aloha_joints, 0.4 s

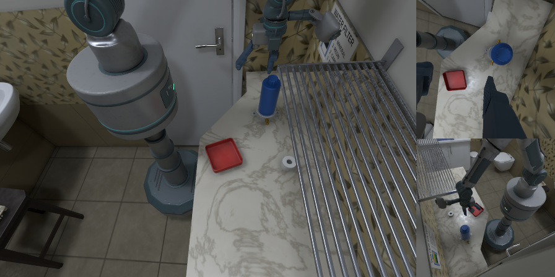R joints -2 35 113 0 32 91, 530 18 317, 0 0 -100, 100 2 0, 90. Torso joints 444. Camera 436 -597 798, -14 55 -83, 99 10 -10
[-0.035, 0.604, 1.972, 0.001, 0.565, 1.583, 1.00, 0.444]

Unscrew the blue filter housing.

[-0.132, 0.739, 1.772, -0.002, 0.624, 2.306, 1.00, 0.444]
